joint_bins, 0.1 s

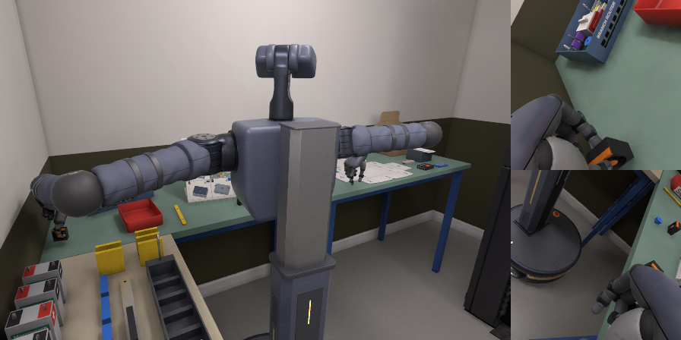R joints 74 105 -85 102 121 -86 -106, 287 -507 90, 3 -12 -99, -15 98 -13, 18, tips 15 24 124, 15 70 125, 7 44 73, -10 40 66, -21 39 60. L joints 94 122 -107 99 95 -36 -35, 302 671 61, 7 23 -97, -100 6 -5, 5, tips 15 -33 124, 16 -64 125, 7 -44 69, -10 -40 61, -21 -40 55. Torso joints 694. Base. Camera -730 380 547, 89 -34 -31, -36 -93 1

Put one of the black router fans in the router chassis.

128 128 128 128 128 128 128 49 128 128 128 128 128 128 128 128 128 128 128 128 128 128 128 127 128 133 129 129 124 129 0 128 128 128 128 128 128 128 128 127 128 128 127 127 129 127 128 128 128 128
